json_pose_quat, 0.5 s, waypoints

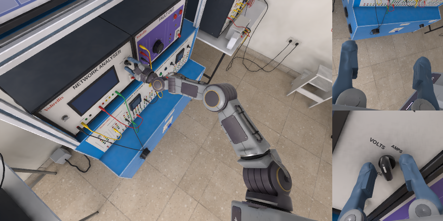R 579 -585 190, 93 -37 0, -24 -60 77, 30. L 338 133 440, 34 -65 -68, -72 -64 25, 72. Base. Camera 340 -140 726, 4 -44 -90, -97 -23 7
{"right": {"position": [0.579, -0.585, 0.190], "rotation": [0.415, 0.686, 0.171, 0.573], "gripper": 0.030}, "left": {"position": [0.338, 0.133, 0.440], "rotation": [0.263, 0.854, -0.331, 0.303], "gripper": 0.072}, "base": [0.000, 0.000, 0.000]}

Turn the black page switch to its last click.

{"right": {"gripper": 0.000}, "base": [-0.001, 0.000, 0.000]}
